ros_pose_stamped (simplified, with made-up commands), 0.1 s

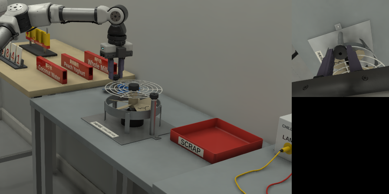R 726 -204 152, 0 0 -100, 90 -43 0, 27. Camera -665 -1216 667, 80 50 -33, 55 -84 5
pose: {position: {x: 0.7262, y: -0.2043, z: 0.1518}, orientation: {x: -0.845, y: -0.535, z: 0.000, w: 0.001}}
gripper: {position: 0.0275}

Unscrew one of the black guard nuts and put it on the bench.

pose: {position: {x: 0.7271, y: -0.2039, z: 0.1518}, orientation: {x: -0.699, y: -0.715, z: 0.000, w: 0.001}}
gripper: {position: 0.0179}
